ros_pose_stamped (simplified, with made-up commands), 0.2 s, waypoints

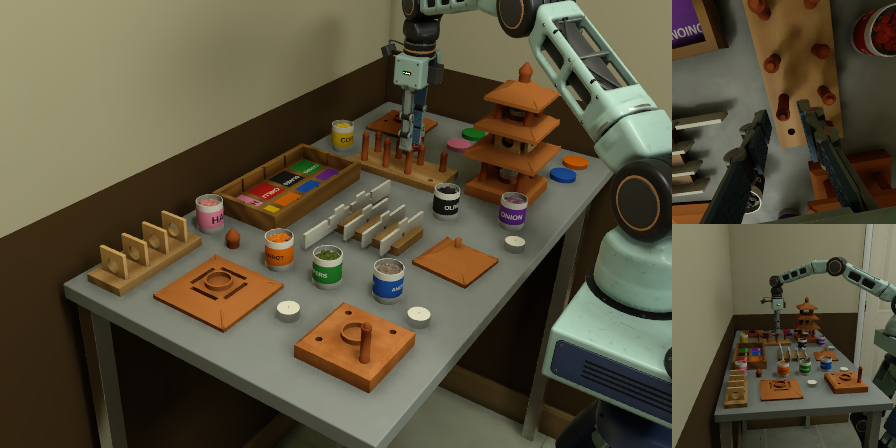R 591 -347 100, 0 1 -100, 5 -100 -1, 33. Base. Camera -94 974 748, 47 -72 -51, -82 -56 4
pose: {position: {x: 0.5907, y: -0.3473, z: 0.0998}, orientation: {x: -1.000, y: -0.027, z: 0.001, w: 0.006}}
gripper: {position: 0.0329}
base: {forward: 0.0000, left: 0.0000, turn_left: 0.000}

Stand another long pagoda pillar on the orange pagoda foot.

pose: {position: {x: 0.5904, y: -0.3471, z: 0.0772}, orientation: {x: -1.000, y: -0.028, z: 0.001, w: 0.006}}
base: {forward: -0.0001, left: -0.0002, turn_left: 0.000}
